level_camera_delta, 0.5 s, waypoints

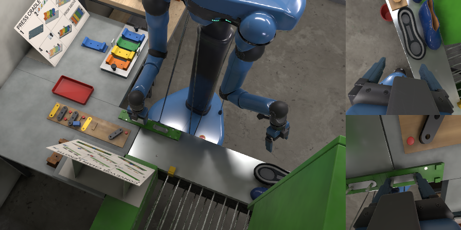R -123 1559 722, -1 100 -1, -93 0 36, 69. L 531 1395 538, 23 93 -29, -79 0 -61, 94. Base. Camera 1589, 3 90 43, 100 -4 0

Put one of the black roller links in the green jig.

R500498501500500500512 L500500500 B500500500
